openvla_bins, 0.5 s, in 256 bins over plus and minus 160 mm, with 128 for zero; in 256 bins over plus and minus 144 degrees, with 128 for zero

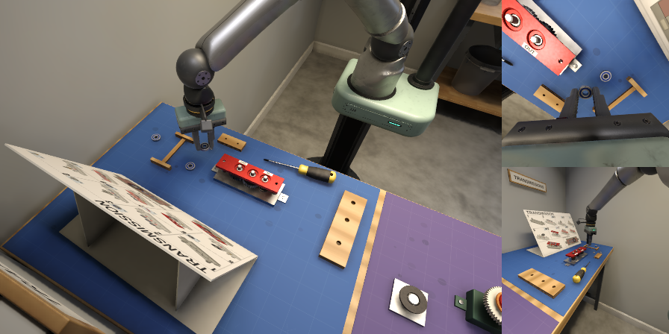R -123 -62 755, -5 61 79, -93 26 -26, 25. Camera 1496, 5 -61 -79

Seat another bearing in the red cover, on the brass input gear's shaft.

206 151 84 128 128 128 0
